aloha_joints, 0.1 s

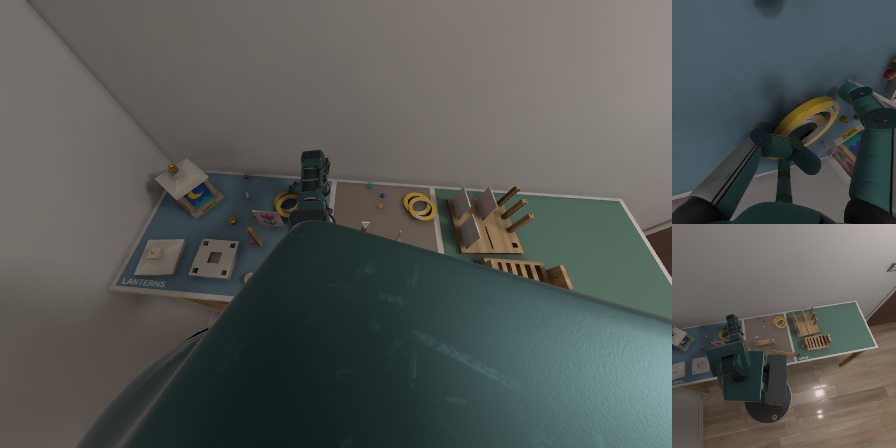R joints 70 48 37 -6 -84 -95, 328 -473 7, 51 24 -83, 75 35 56, 105, tips 0 29 104, 66 38 152, -66 38 152. Torso joints 664. Base. Head -72 61. Camera 50 -62 740, 15 -46 -88, -95 -31 0
[1.222, 0.841, 0.637, -0.100, -1.469, -1.650, 0.71, 0.000, 0.029, 0.104, 0.066, 0.038, 0.152, -0.066, 0.038, 0.152, 0.664, 0.000, 0.000, 0.000, -1.258, 1.071]

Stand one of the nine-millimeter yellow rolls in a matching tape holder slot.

[1.221, 0.842, 0.640, -0.103, -1.473, -1.651, 0.71, 0.000, 0.028, 0.101, 0.066, 0.039, 0.152, -0.066, 0.039, 0.152, 0.664, 0.000, 0.000, 0.000, -1.257, 1.071]
